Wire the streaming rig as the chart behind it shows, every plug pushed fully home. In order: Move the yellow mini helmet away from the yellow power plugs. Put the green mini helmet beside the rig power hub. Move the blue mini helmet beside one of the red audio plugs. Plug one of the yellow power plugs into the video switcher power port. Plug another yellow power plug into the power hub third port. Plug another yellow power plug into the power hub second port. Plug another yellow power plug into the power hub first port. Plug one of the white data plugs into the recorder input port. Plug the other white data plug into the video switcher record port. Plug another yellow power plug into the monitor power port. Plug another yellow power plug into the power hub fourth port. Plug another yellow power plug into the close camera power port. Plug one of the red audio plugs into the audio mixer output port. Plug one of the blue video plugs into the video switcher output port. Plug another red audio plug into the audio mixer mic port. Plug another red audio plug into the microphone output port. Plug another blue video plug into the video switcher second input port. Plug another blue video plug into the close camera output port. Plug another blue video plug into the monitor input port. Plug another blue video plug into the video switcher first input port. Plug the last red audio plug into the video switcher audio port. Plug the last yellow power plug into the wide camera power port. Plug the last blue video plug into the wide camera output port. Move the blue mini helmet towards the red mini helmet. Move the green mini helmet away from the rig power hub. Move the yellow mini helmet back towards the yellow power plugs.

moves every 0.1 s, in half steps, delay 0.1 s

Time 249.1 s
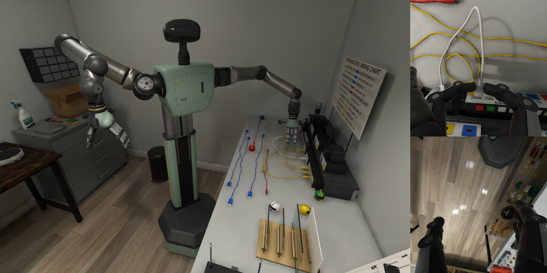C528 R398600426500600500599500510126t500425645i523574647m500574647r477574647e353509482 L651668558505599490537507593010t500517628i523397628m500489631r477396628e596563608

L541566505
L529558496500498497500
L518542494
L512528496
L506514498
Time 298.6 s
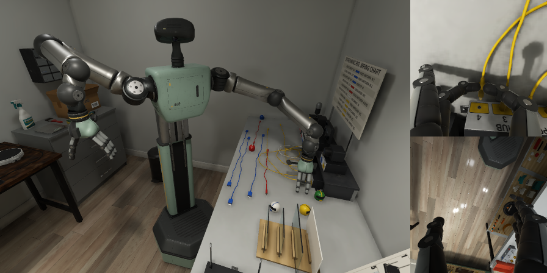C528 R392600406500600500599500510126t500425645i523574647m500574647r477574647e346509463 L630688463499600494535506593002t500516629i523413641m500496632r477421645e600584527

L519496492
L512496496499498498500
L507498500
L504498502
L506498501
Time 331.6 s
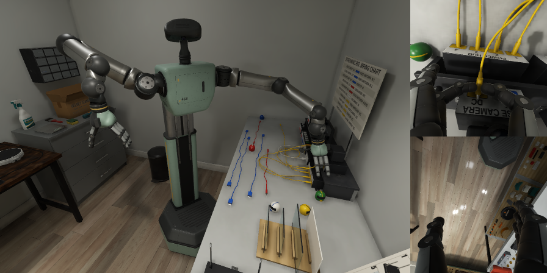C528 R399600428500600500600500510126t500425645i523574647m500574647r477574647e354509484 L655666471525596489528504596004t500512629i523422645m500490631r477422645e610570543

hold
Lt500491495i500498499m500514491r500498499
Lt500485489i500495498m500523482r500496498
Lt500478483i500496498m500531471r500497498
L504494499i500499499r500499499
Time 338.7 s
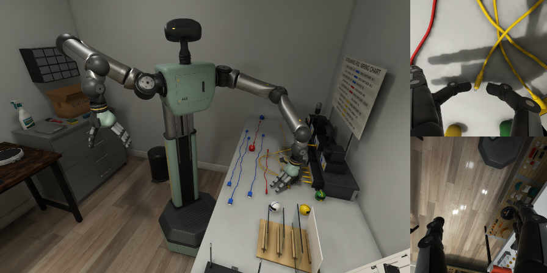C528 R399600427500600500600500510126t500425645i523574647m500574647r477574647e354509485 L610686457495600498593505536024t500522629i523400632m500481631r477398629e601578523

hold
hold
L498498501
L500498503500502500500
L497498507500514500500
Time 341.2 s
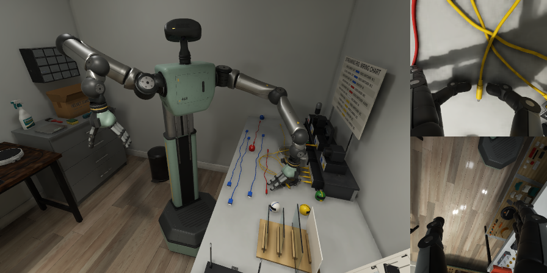C528 R399600427500600500600500510126t500425645i523574647m500574647r477574647e354509484 L609691459495600500599505513023t500521629i523400632m500481631r477398629e601579522

hold
Lt500497501m500504500
Lt500496501m500505500
Lm500505500
Lt500496500m500505499
Lm500505500
Lt500497500m500505500
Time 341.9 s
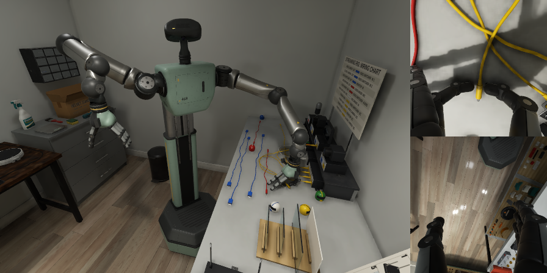C528 R399600427500600500600500510126t500425645i523574647m500574647r477574647e354509484 L609691459495600500599505513014t500518629i523400632m500486631r477398629e601579522

Lt500497500m500505500
Lt500497501m500505500
Lt500501500m500501499
Lt500493496i500499499m500513491r500503503
Lt500485490i500502502m500525480r500505505
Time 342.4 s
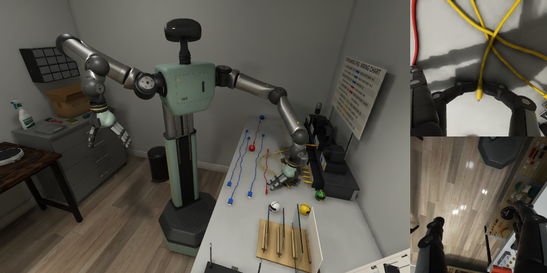C528 R399600427500600500600500510126t500425645i523574647m500574647r477574647e354509484 L609691459495600500599505513007t500515629i523400632m500491631r477398629e601579522

Lt500479485i500505504m500530472r500506505
L500496503i500506505m500528475r500506505
L500488503t500480486i500507505m500530474r500508506
L500478503i500506504r500506504
L498472501i500505503r500504503
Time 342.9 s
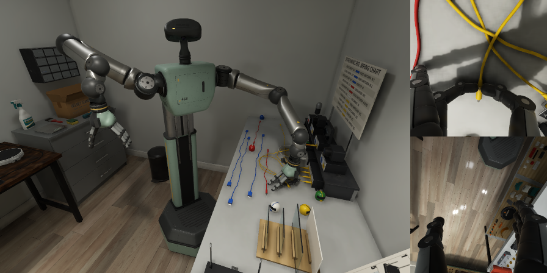C528 R399600427500600500600500510126t500425645i523574647m500574647r477574647e354509485 L608690459495600500599505513003t500513627i523408638m500492629r477408638e601579523

L500466500i500505503m500531473
L500462503i500506504
L500468503
L501484502
hold
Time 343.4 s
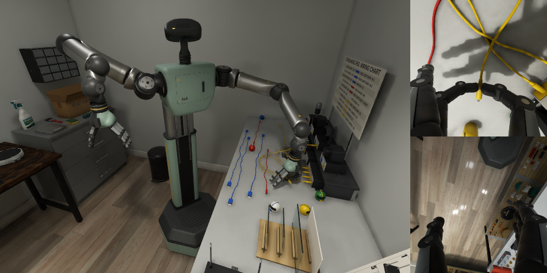C528 R399600427500600500600500510126t500425645i523574647m500574647r477574647e354509485 L609681459495600500599505513002t500513627i523415642m500493630r477411640e603575525

L498498501i500499499
hold
hold
Li500502501r500501500
L502484503498498501500
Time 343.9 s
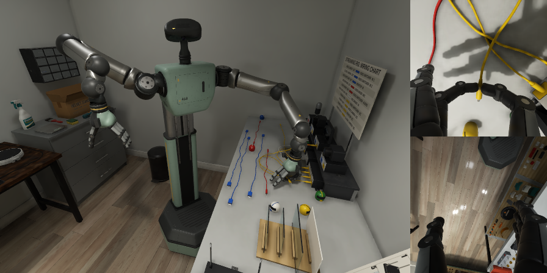C528 R399600427500600500600500510126t500425645i523574647m500574647r477574647e354509484 L608681459495600500599505513002t500513627i523415642m500493630r477411640e603574525

L507458507498496501500
L509442509497484500500t500480485i500502501r500504502
L508444511496468498500i500502501r500506503e517472530
L508448511496458498500
L508452511496454498500i500502501r500505502
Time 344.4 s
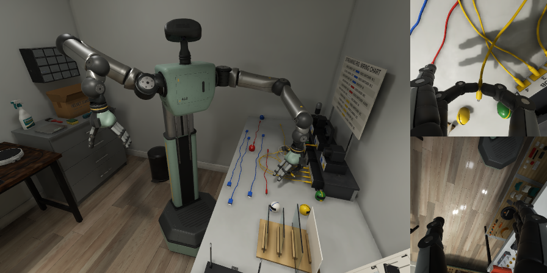C528 R399600427500600500600500510126t500425645i523574647m500574647r477574647e354509485 L611669461496600496595505530002t500513627i523418644m500493630r477416642e607569531

L508454511496452498500m500531472r500505502
L509454516498452497500
L512456521496452495500
L515462528496452495500
L523472535496452495500
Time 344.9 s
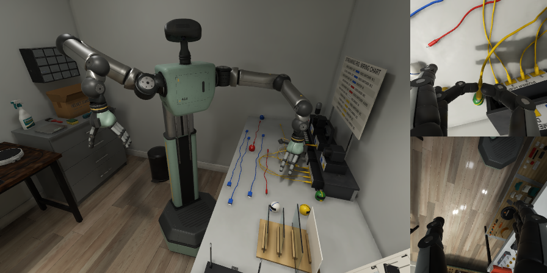C528 R399600427500600500600500510126t500425645i523574647m500574647r477574647e354509485 L614657465502600492572504569002t500513627i523419644m500493630r477422645e610565541

L532488538496454495500
L548498539499458496500
L567502535499460496500
L580508526498468497500e502496506
L589520517499480498500
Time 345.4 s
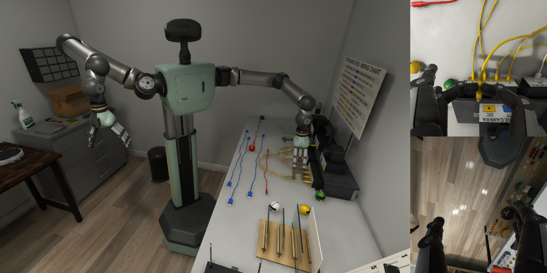C528 R399600427500600500600500510126t500425645i523574647m500574647r477574647e354509484 L628655474509599492538504592002t500513627i523419644m500493630r477422645e612565550

L581530506500490497500
L559544497500494497500
L539546492
L527536493
L515520497
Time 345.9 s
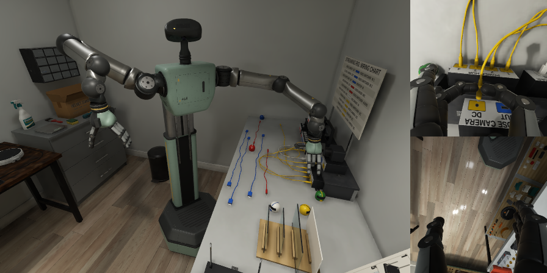C528 R399600427500600500600500510126t500425645i523574647m500574647r477574647e354509484 L645666474511599493531503595002t500513627i523419644m500493630r477422645e610568544

L504506499
hold
hold
hold
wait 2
L498500501
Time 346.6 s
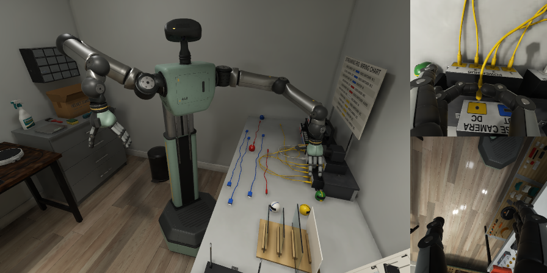C528 R399600427500600500600500510126t500425645i523574647m500574647r477574647e354509484 L647668473511599493531503595002t500513627i523419644m500493630r477422645e610570542

hold
L498498501
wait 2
L504496499t500483488i500501500m500527477r500501501
L510496497498500501500t500486491m500524482r500502501
L514496495t500489494i500502501m500519487
